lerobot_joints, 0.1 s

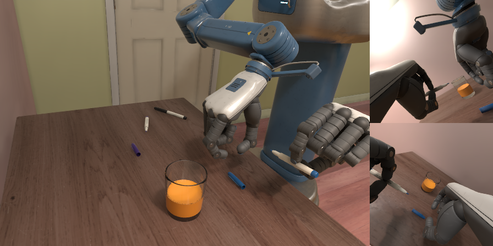R joints 57 -14 -86 76 19 -87 90, 614 376 53, -1 10 -99, 100 -1 -1, 15, tips 25 41 155, 24 93 156, 9 61 105, -14 58 93, -30 55 85. L joints -31 31 21 115 -38 5 76, 602 533 122, 82 -3 -57, -57 -2 -82, 0, tips 25 -51 155, 27 -76 158, 9 -64 89, -15 -60 80, -31 -59 72. Torso joints 380. Camera 983 772 394, -46 -77 -44, -87 49 6
{"right_j1.pos": 56.7, "right_j2.pos": -14.2, "right_j3.pos": -86.1, "right_j4.pos": 75.8, "right_j5.pos": 19.2, "right_j6.pos": -86.5, "right_j7.pos": 90.5, "right_grip.pos": 11, "right_thumb_x.pos": 24.7, "right_thumb_y.pos": 40.7, "right_thumb_z.pos": 155.1, "right_index_x.pos": 24.3, "right_index_y.pos": 92.8, "right_index_z.pos": 156.2, "right_middle_x.pos": 8.7, "right_middle_y.pos": 61.4, "right_middle_z.pos": 105.2, "right_ring_x.pos": -13.9, "right_ring_y.pos": 57.5, "right_ring_z.pos": 93.5, "right_little_x.pos": -30.1, "right_little_y.pos": 55.4, "right_little_z.pos": 84.5, "left_j1.pos": -30.5, "left_j2.pos": 30.7, "left_j3.pos": 21.3, "left_j4.pos": 114.6, "left_j5.pos": -37.5, "left_j6.pos": 5.0, "left_j7.pos": 75.7, "left_grip.pos": 0, "left_thumb_x.pos": 24.6, "left_thumb_y.pos": -51.2, "left_thumb_z.pos": 154.6, "left_index_x.pos": 27.0, "left_index_y.pos": -76.3, "left_index_z.pos": 157.6, "left_middle_x.pos": 9.0, "left_middle_y.pos": -64.3, "left_middle_z.pos": 89.2, "left_ring_x.pos": -14.6, "left_ring_y.pos": -60.4, "left_ring_z.pos": 79.6, "left_little_x.pos": -31.0, "left_little_y.pos": -59.3, "left_little_z.pos": 72.5, "t1.pos": 379.6}

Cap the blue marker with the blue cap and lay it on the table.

{"right_j1.pos": 56.2, "right_j2.pos": -14.1, "right_j3.pos": -86.2, "right_j4.pos": 75.6, "right_j5.pos": 18.8, "right_j6.pos": -85.7, "right_j7.pos": 90.6, "right_grip.pos": 11, "right_thumb_x.pos": 24.3, "right_thumb_y.pos": 40.8, "right_thumb_z.pos": 155.1, "right_index_x.pos": 24.9, "right_index_y.pos": 91.5, "right_index_z.pos": 156.1, "right_middle_x.pos": 8.5, "right_middle_y.pos": 61.6, "right_middle_z.pos": 104.9, "right_ring_x.pos": -14.0, "right_ring_y.pos": 57.5, "right_ring_z.pos": 93.1, "right_little_x.pos": -29.6, "right_little_y.pos": 55.3, "right_little_z.pos": 84.7, "left_j1.pos": -29.0, "left_j2.pos": 27.7, "left_j3.pos": 23.6, "left_j4.pos": 112.5, "left_j5.pos": -37.4, "left_j6.pos": 8.9, "left_j7.pos": 74.5, "left_grip.pos": 0, "left_thumb_x.pos": 25.6, "left_thumb_y.pos": -57.5, "left_thumb_z.pos": 152.0, "left_index_x.pos": 27.8, "left_index_y.pos": -70.3, "left_index_z.pos": 154.6, "left_middle_x.pos": 9.0, "left_middle_y.pos": -64.4, "left_middle_z.pos": 89.2, "left_ring_x.pos": -14.9, "left_ring_y.pos": -61.0, "left_ring_z.pos": 79.2, "left_little_x.pos": -30.3, "left_little_y.pos": -59.0, "left_little_z.pos": 73.0, "t1.pos": 380.0}
